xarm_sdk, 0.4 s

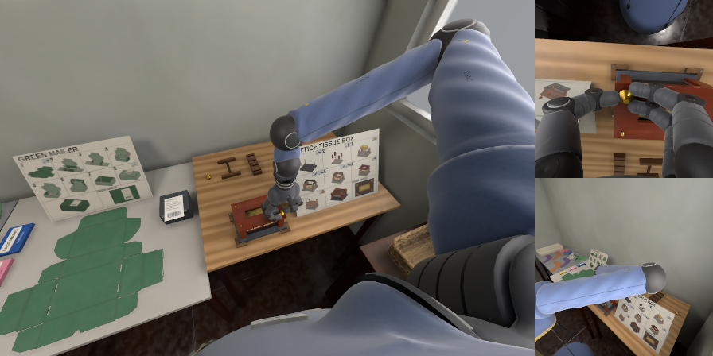R 499 -218 929, 0 0 -100, 1 100 0, 12, tips 0 -17 157, 15 17 160, -15 18 161. Base. Head -19 48. Camera 130 -33 1591, 63 -22 -75, -33 -94 0
arm.set_servo_cartesian([499.1, -217.9, 929.1, 179.7, 0.0, 179.2])
arm.set_gripper_position(67)
arm.move_thumb(0.0, -17.3, 156.8)
arm.move_index(15.2, 16.9, 160.3)
arm.move_middle(-15.2, 17.6, 161.1)
base.move(0.0, 0.0, 0.0)
head.move(-19.3, 47.9)

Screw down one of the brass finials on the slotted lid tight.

arm.set_servo_cartesian([498.8, -218.0, 927.6, 180.0, -0.1, 157.7])
arm.set_gripper_position(2)
arm.move_thumb(0.0, -1.9, 148.2)
arm.move_index(15.2, 1.8, 151.0)
arm.move_middle(-15.2, 0.6, 151.6)
base.move(0.1, 0.1, 0.0)
